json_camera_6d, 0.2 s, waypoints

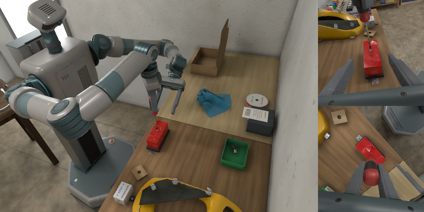R -23 1 957, 9 74 67, -25 -64 73, 29. L 24 17 1089, -30 93 -22, -91 -21 35, 85. Base. Camera 875, -9 -73 -67
{"right": {"position": [-0.023, 0.001, 0.957], "rotation": [-0.965, 0.231, -0.126, -0.248, -0.638, 0.730], "gripper": 0.029}, "left": {"position": [0.024, 0.017, 1.089], "rotation": [-0.282, -0.307, -0.909, -0.911, -0.211, 0.354], "gripper": 0.085}, "base": [0.000, 0.000, 0.000]}

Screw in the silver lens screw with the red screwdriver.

{"right": {"position": [-0.023, 0.000, 0.957], "rotation": [-0.964, 0.232, -0.127, -0.249, -0.637, 0.730], "gripper": 0.019}, "left": {"position": [0.024, 0.017, 1.089], "rotation": [-0.283, -0.302, -0.910, -0.914, -0.205, 0.352], "gripper": 0.085}, "base": [0.000, -0.001, 0.000]}
